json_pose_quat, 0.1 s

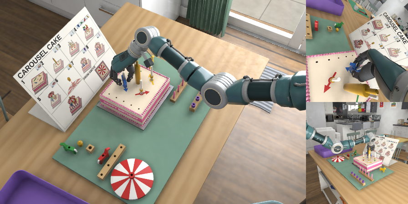R 572 -575 127, -1 2 -100, 100 7 -1, 19, tips 15 30 124, 24 64 126, 7 64 125, -10 40 63, -21 39 56. Base. Camera 595 235 1143, -10 -56 -82, -99 17 0
{"arm": {"position": [0.572, -0.575, 0.127], "rotation": [0.009, -0.683, -0.731, -0.001], "gripper": 0.019, "thumb": [0.015, 0.030, 0.124], "index": [0.024, 0.064, 0.126], "middle": [0.007, 0.064, 0.125], "ring": [-0.010, 0.040, 0.063], "little": [-0.021, 0.039, 0.056]}, "base": [0.000, 0.000, 0.000]}

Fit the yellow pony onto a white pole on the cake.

{"arm": {"position": [0.573, -0.575, 0.165], "rotation": [0.009, -0.683, -0.730, -0.001], "ring": [-0.010, 0.041, 0.065], "little": [-0.021, 0.039, 0.058]}}
